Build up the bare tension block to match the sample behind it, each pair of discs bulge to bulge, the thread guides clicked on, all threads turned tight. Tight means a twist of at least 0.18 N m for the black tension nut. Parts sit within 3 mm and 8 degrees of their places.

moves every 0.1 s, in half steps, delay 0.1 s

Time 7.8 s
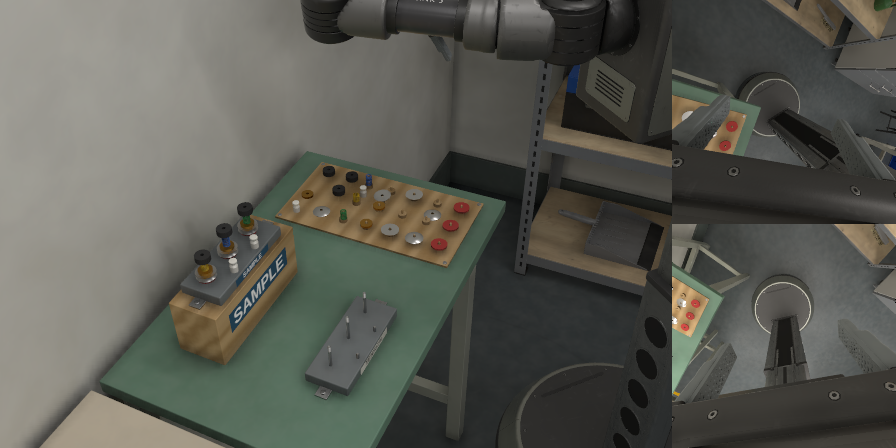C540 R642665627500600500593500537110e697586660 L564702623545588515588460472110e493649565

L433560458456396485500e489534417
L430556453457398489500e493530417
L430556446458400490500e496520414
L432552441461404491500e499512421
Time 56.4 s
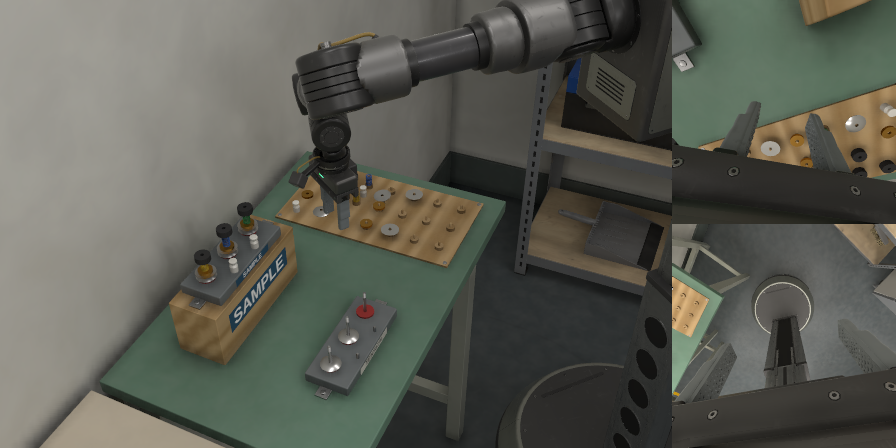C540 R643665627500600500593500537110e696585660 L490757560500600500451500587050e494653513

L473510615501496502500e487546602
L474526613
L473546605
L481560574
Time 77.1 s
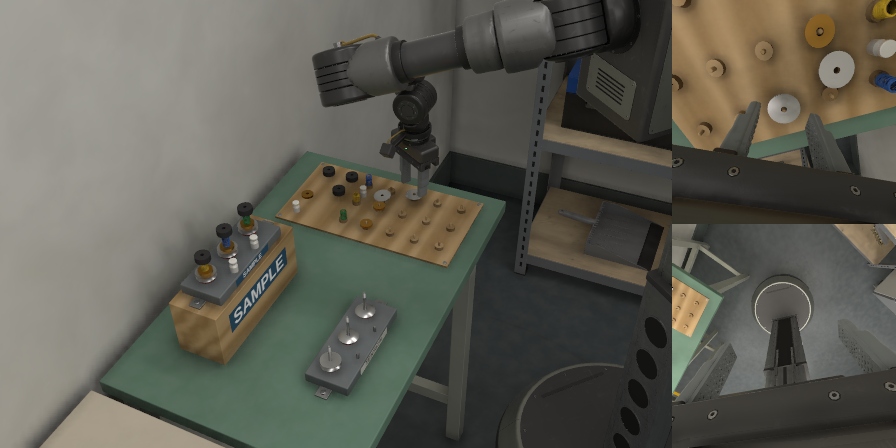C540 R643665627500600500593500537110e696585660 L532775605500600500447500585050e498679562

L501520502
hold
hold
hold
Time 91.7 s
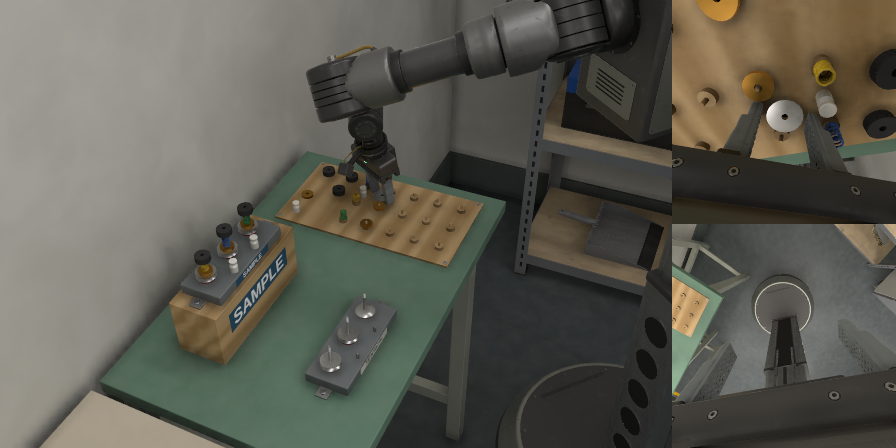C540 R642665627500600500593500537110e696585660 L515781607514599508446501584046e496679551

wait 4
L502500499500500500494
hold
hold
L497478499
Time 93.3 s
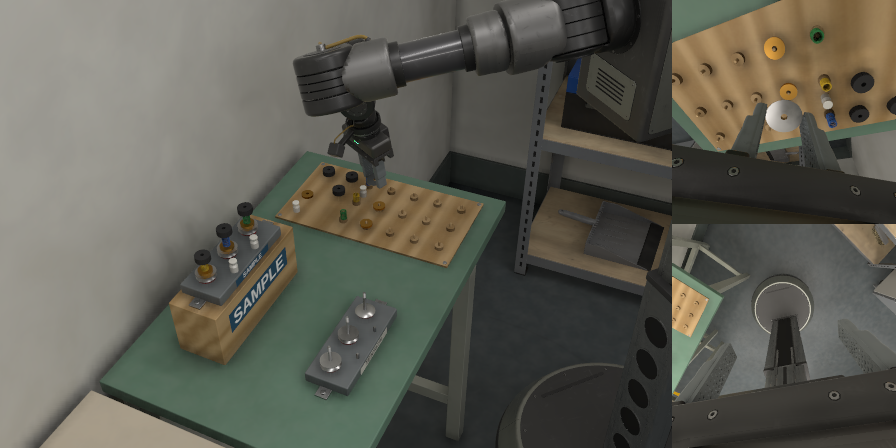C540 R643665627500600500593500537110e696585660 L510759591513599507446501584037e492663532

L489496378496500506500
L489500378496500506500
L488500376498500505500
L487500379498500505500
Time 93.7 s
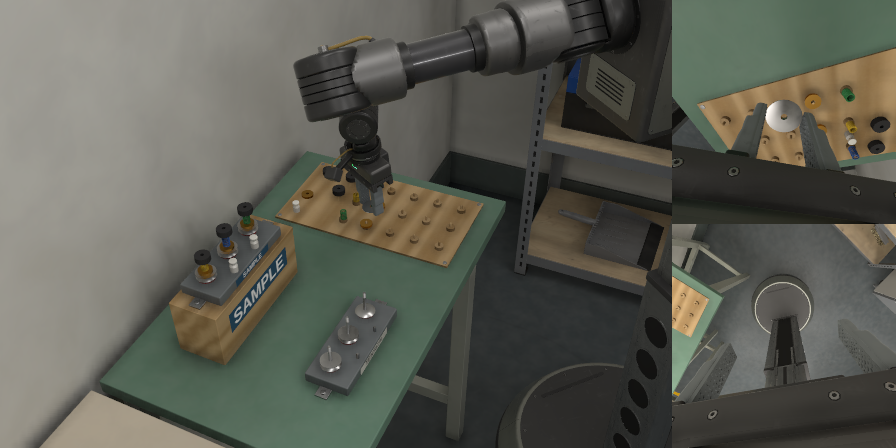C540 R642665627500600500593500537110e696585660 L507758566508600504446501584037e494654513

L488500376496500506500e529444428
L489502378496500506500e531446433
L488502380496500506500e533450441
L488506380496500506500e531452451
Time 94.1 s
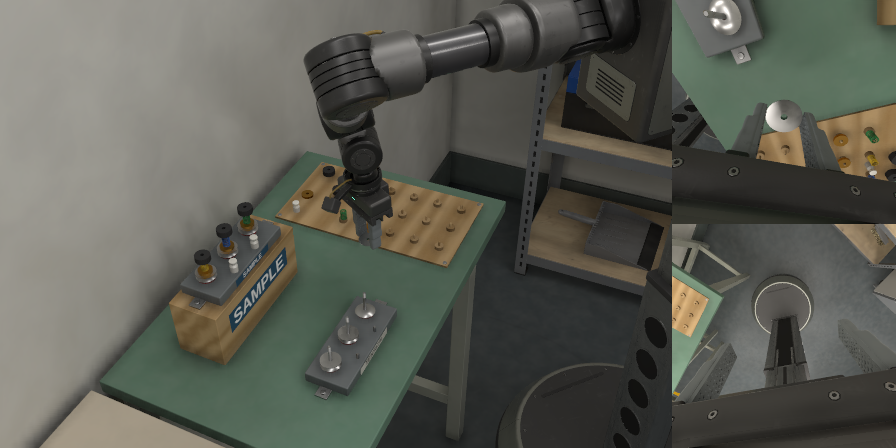C540 R642665627500600500593500537110e696585660 L505758542504600502446500584037e500643499

L489512384496500506500e527462462
L491516412e519480474
L495520441e507492490
L496514471e500500500
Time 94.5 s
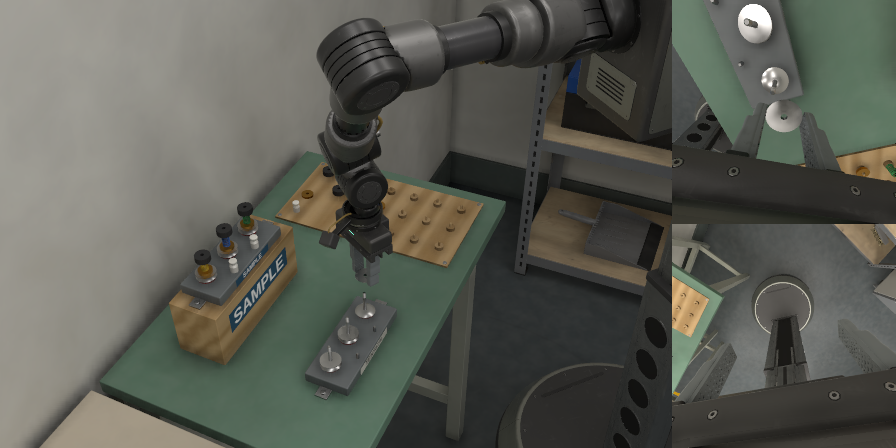C540 R643665627500600500593500537110e696585660 L503760522500600500446500584037e505635491

hold
hold
hold
hold
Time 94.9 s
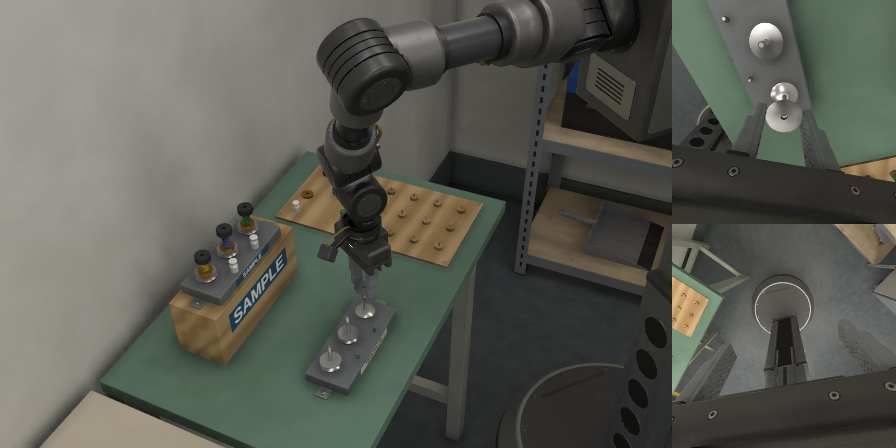C540 R642665627500600500593500537110e696585660 L502762516500600500446500584037e505635491

L502506499
L501512502
L501516502
L501518502
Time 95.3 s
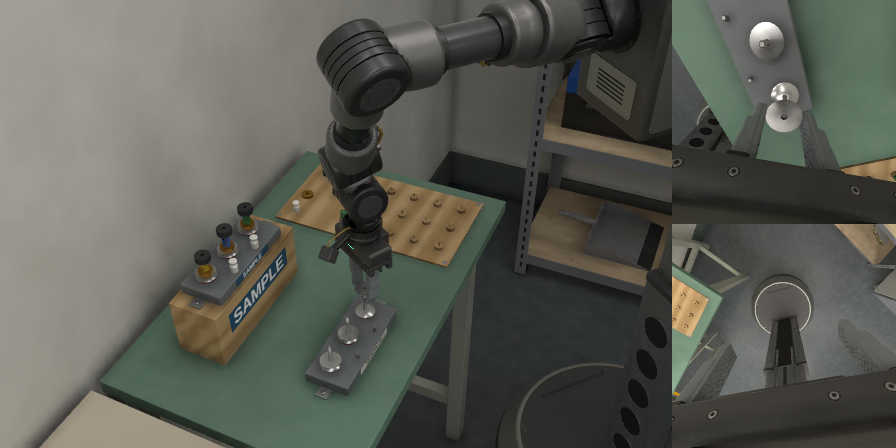C540 R643665627500600500593500537110e696585660 L503763516500600500446500584037e505636492

L500534500
L500550500
L502550499
L500534500
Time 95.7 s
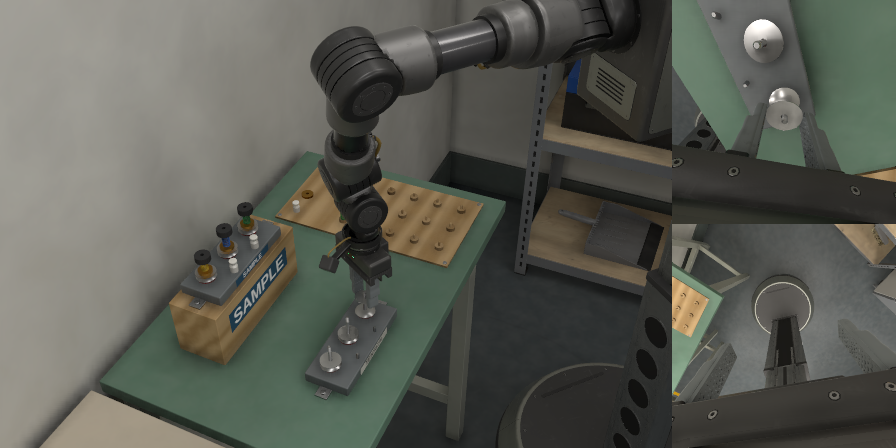C540 R643665627500600500593500537110e696585660 L503770516501600500446500584037e502641495

L500518500
hold
hold
hold
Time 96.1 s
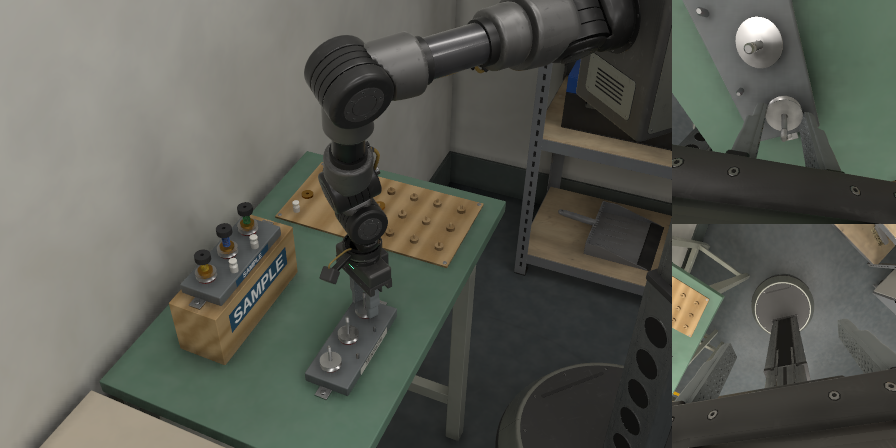C540 R642665627500600500593500537110e696585660 L503775516500600500446500584037e500645498

hold
L500500500500500500510
L501500502500500500508
hold
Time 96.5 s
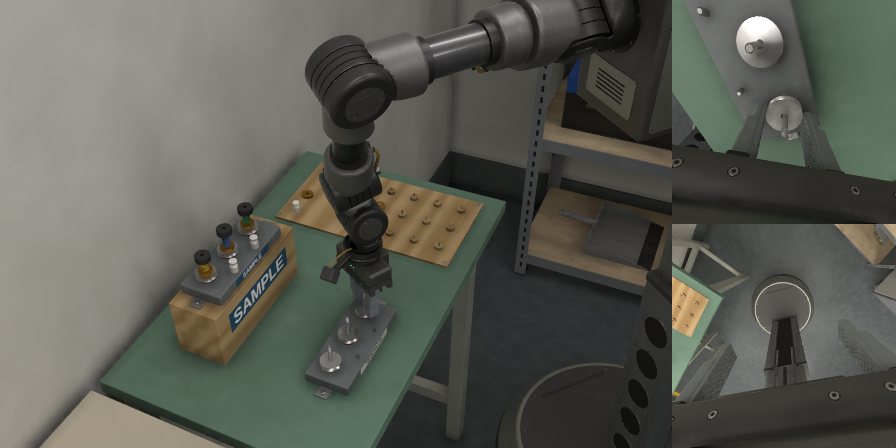C540 R642665627500600500593500537110e696585660 L503775516500600500446500584037e500645498

hold
L500498500
hold
L500490500
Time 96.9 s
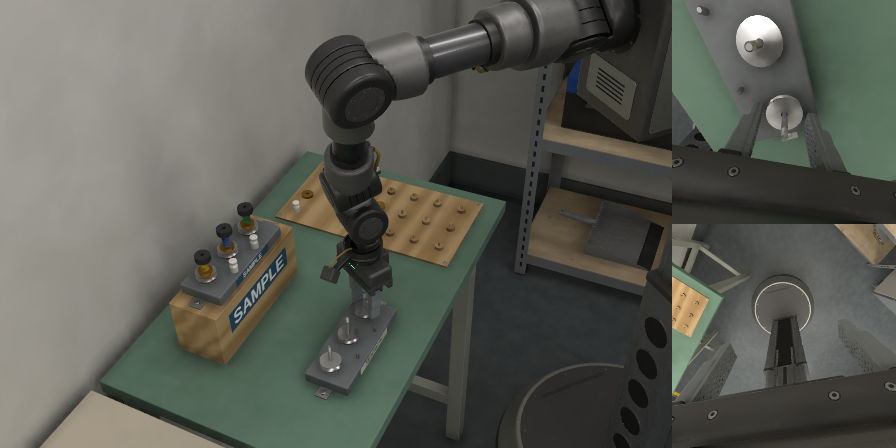C540 R643665627500600500593500537110e696585660 L503775516500600500446500584045e500645498

L500474500
L501448502
L501422506e530446456
L503420531e529454458
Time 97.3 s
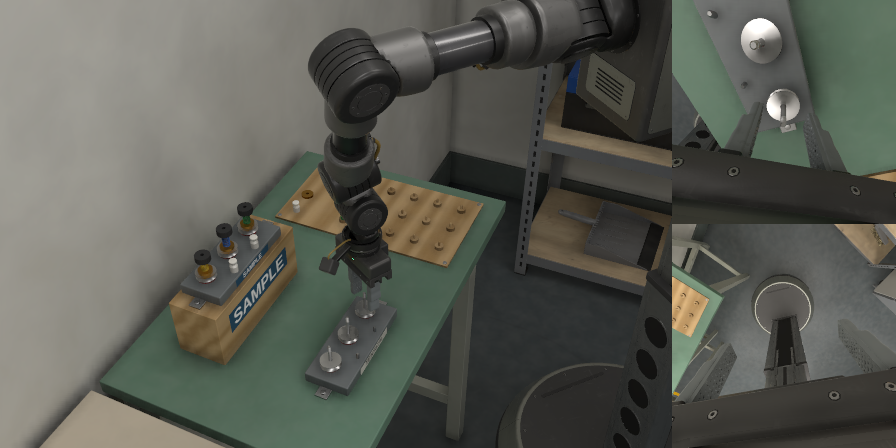C540 R642665627500600500593500537110e696585660 L502770517500600500446500584045e502641495

L505444568e506486493
L505472599500502500494e483520525
L504488615
L502498616
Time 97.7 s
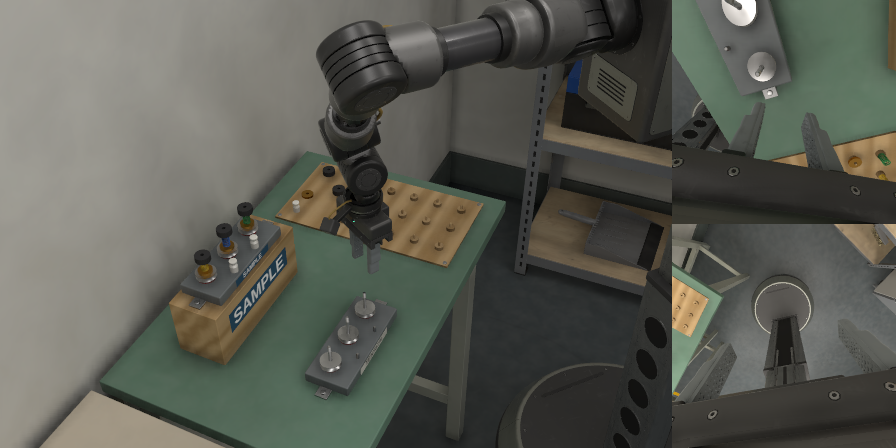C540 R643665627500600500593500537110e696585660 L503757531500600500446500584039e504636493

L504498615500502500500
L507500613
L507502613500502500500
L506510611500502500500
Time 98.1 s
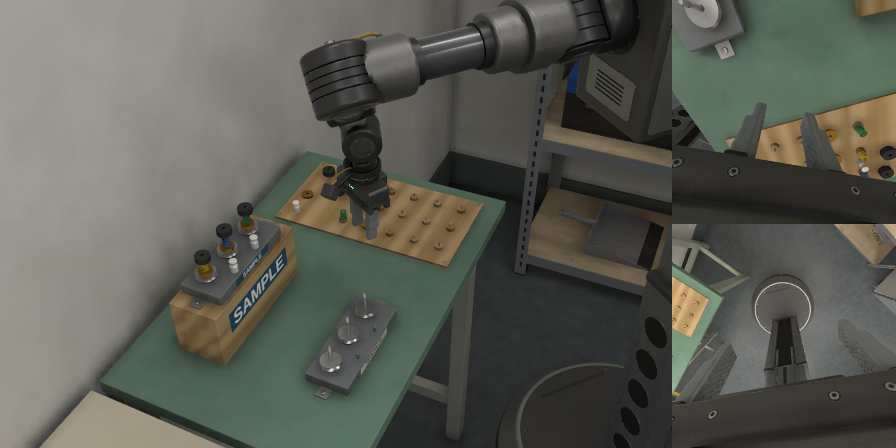C540 R642665627500600500593500537110e696585660 L504757553500600500447500585039e498647504

L504518610500504500500
L506532605e483558593
L505548592e490554594
L504554571
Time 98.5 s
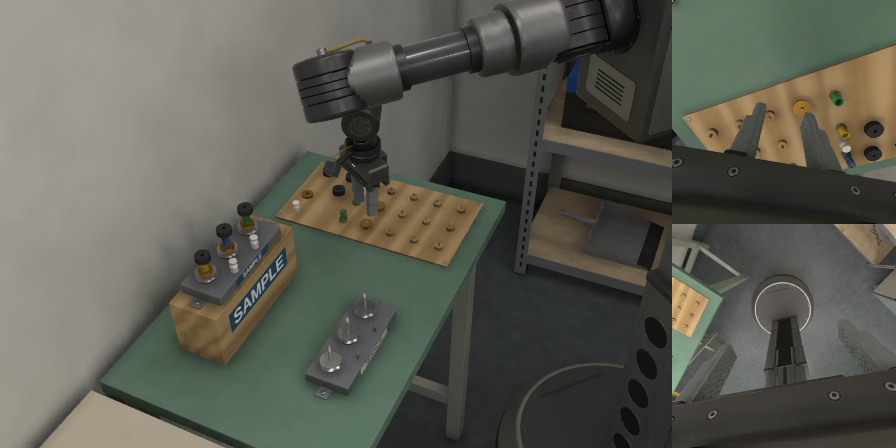C540 R642665627500600500593500537110e696585660 L505762575500600500449500586039e493660522

L502552539
L501536513
L502518499
L501504497
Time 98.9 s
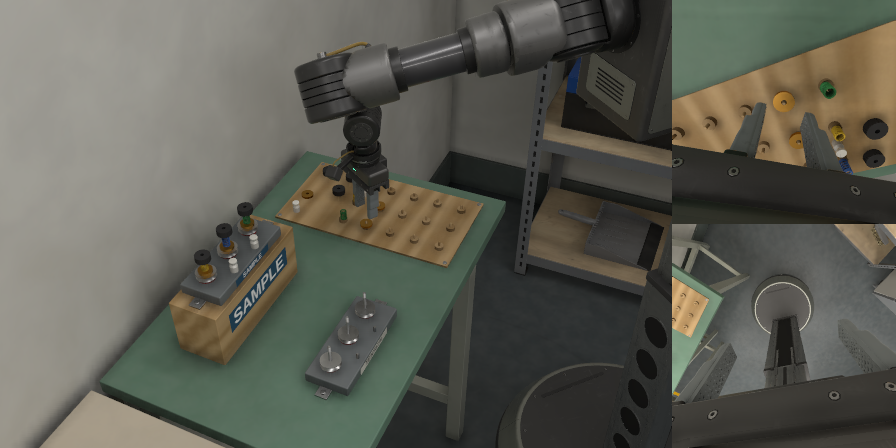C540 R642665627500600500593500537110e696585660 L505771582500600500449500586039e493667533

hold
hold
L501510502
L500522500
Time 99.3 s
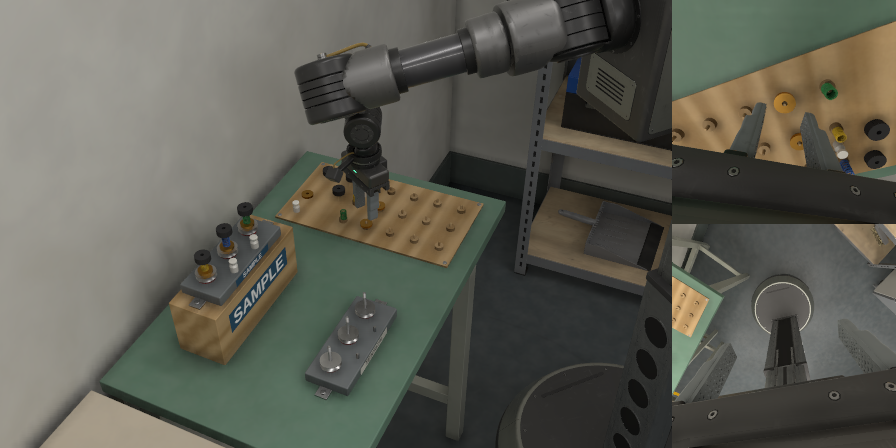C540 R643665627500600500593500537110e696585660 L505771582500600500449500586039e493667533

L499532498
L499534498
L500528500
L500520500
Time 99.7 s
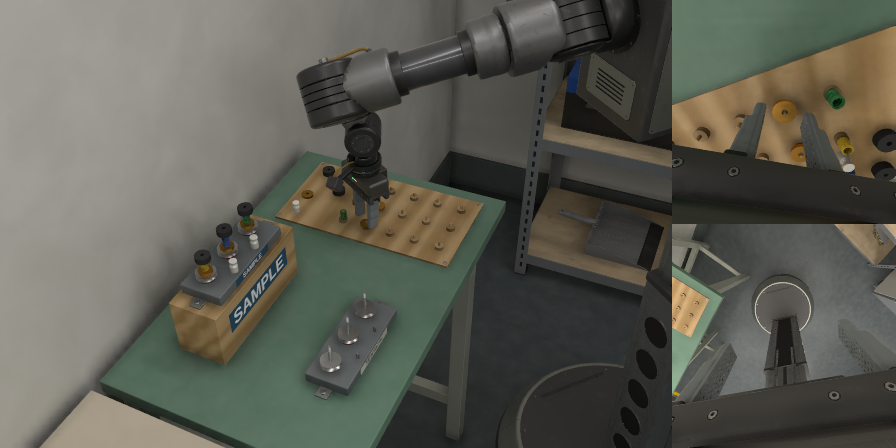C540 R642665627500600500593500537110e696585660 L505777582500600500449500586039e493670534

hold
hold
hold
L500500500500500500483
hold
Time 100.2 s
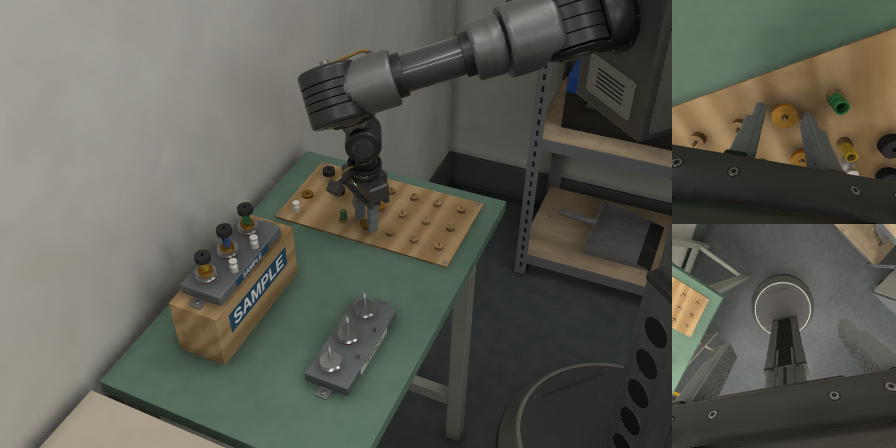C540 R643665627500600500593500537110e696585660 L505779582500600500449500586039e493672535

hold
hold
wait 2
L502498499500500500494
hold
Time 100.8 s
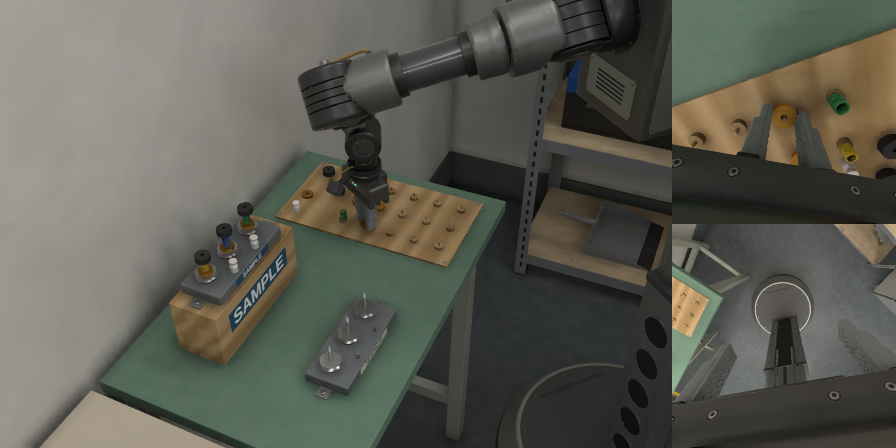C540 R642665627500600500593500537110e696585660 L505779582500600500449500586026e493672535

hold
L500500500
hold
L500496500
L500480500
L499458498
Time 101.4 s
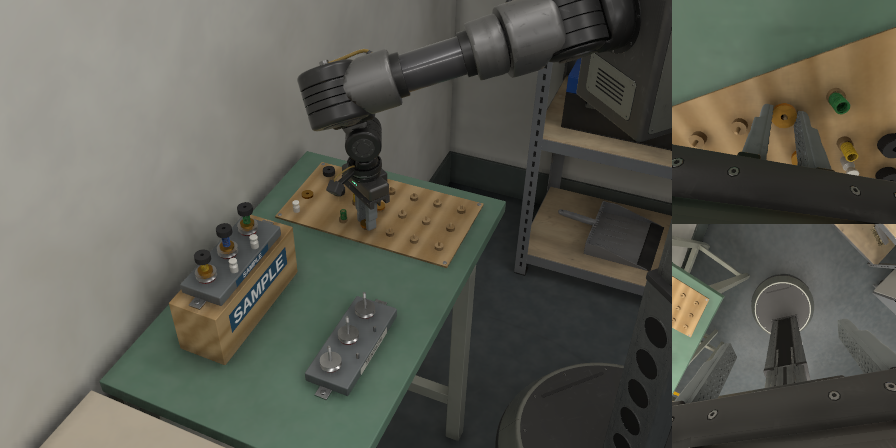C540 R642665627500600500593500537110e696585660 L505779582500600500449500586024e493672535

L498430490
L497414473
L490422443
L485444413
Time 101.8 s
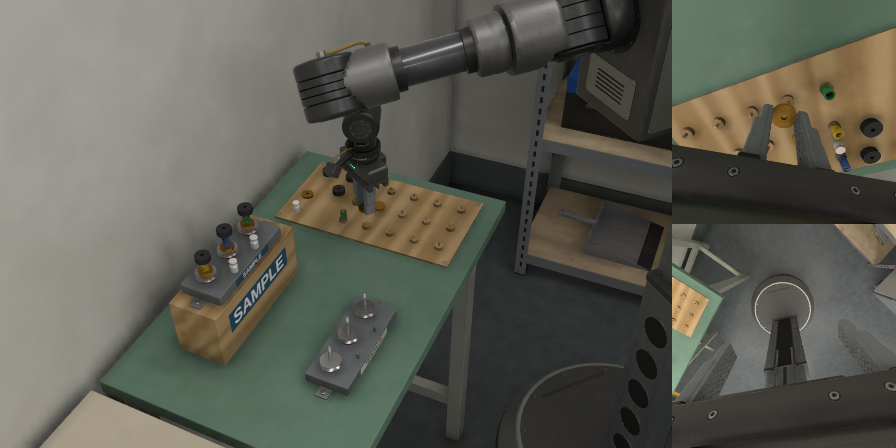C540 R642665627500600500593500537110e696585660 L504765579500600501449499586024e492665530

L480468393
L479482386
L478492385
L477498387
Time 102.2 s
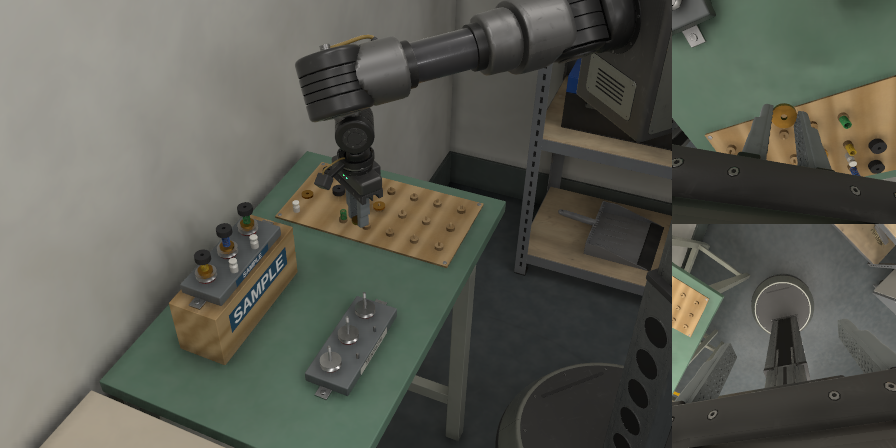C540 R642665627500600500593500537110e696585660 L500758558500600500449500586024e495653512

L477500387e530446430
L477500385
L477498387
L478500385
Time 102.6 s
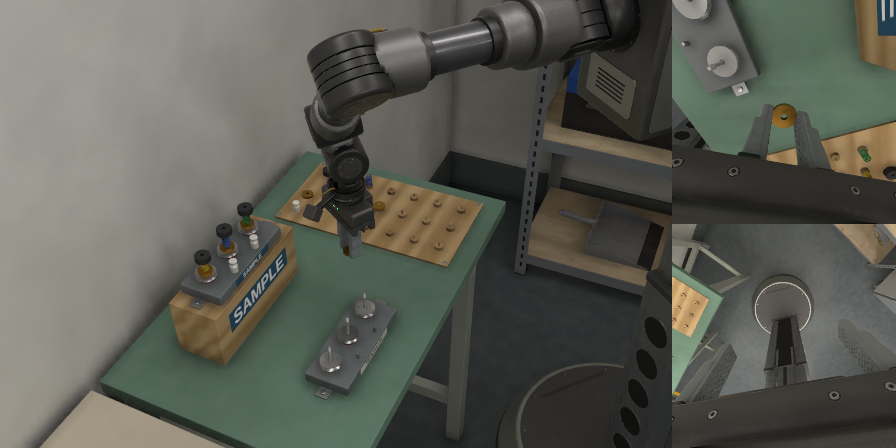C540 R643665627500600500593500537110e696585660 L496759535500600500449500586024e501642498

L478500383
L478500385
L477500387
L477502387
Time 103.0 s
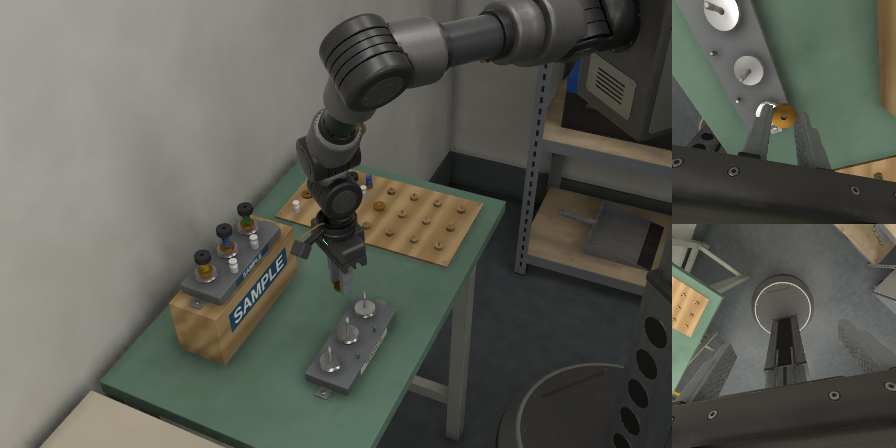C540 R642665627500600500593500537110e696585660 L492759512500600500449500586024e506633490

L477506387e515496480
L480512393
L484518417
L489520448
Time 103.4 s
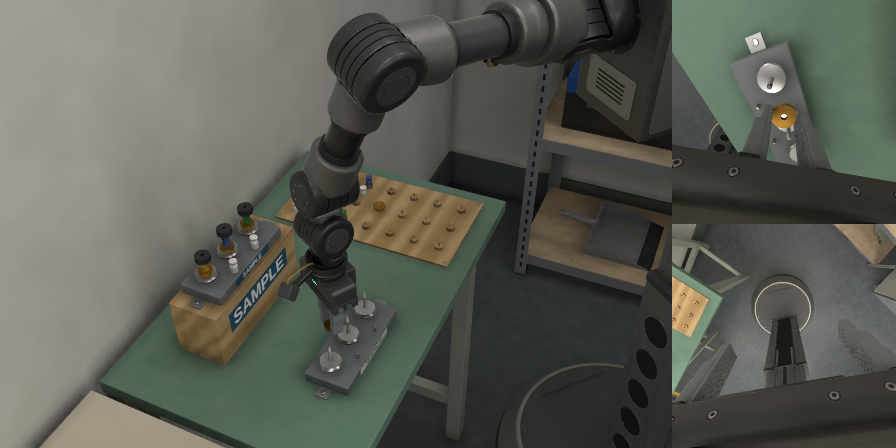C540 R643665627500600500593500537110e696585660 L487760490500600500449500586024e509631486

L496514476
L499506494
hold
hold
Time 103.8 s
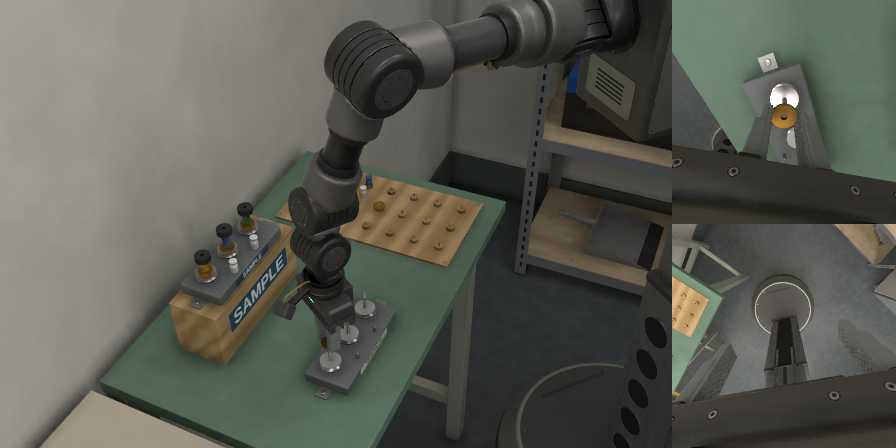C540 R642665627500600500593500537110e696585660 L486763485500600500449500586024e508634487

hold
L500504500
L500510500
L501514502
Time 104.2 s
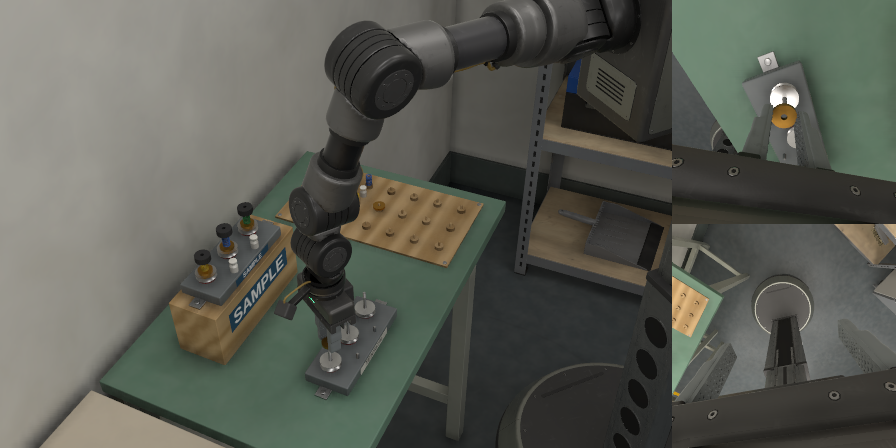C540 R643665627500600500593500537110e696585660 L487764485500600500449500586024e508634487

L501516502
L500528500
L500540500
L500540500e478534530
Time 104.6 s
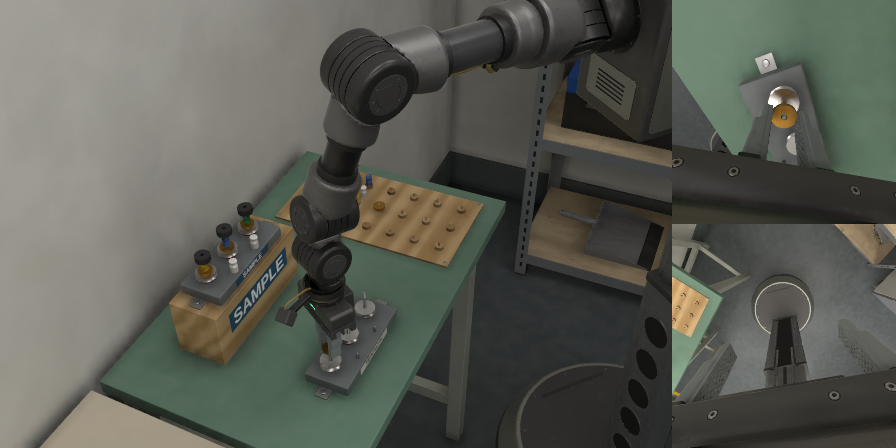C540 R643665627500600500593500537110e696585660 L487768485500600500449500586024e507637489

L500530500e482524528
L502516499e489514518
hold
hold
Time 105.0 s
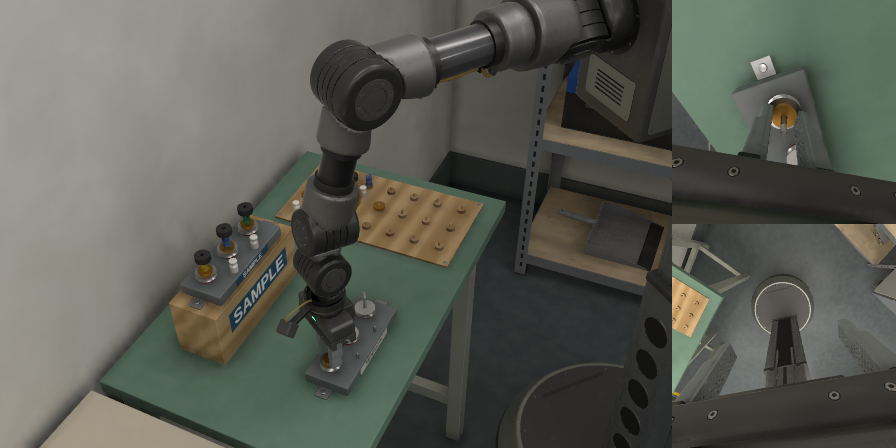C540 R642665627500600500593500537110e696585660 L486774485500600500449500586024e503643494

hold
hold
L501500502500500500510
hold
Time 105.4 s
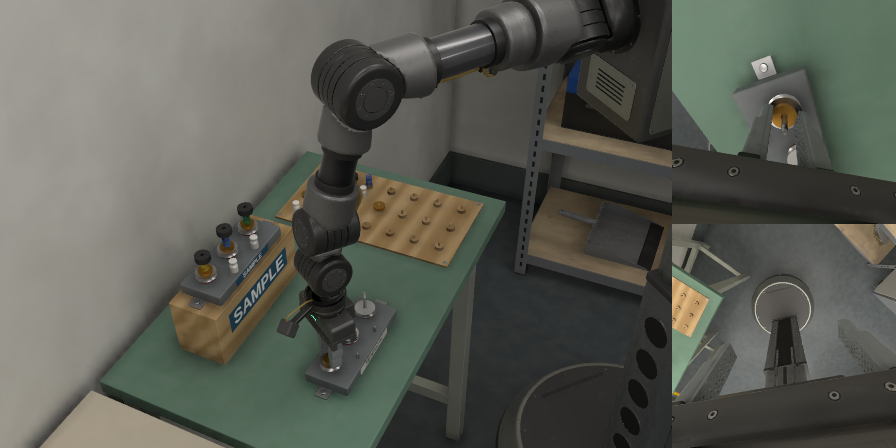C540 R643665627500600500593500537110e696585660 L487774485500600500449500586024e503643494

hold
hold
L500490500
L500472500
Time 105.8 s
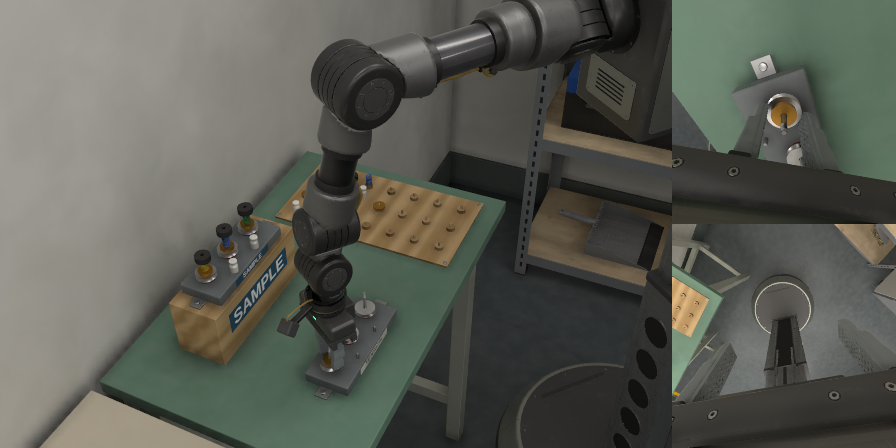C540 R643665627500600500593500537110e696585660 L487774485500600500449500586034e503643494

L502448504
L504424514
L511424539
L520448574
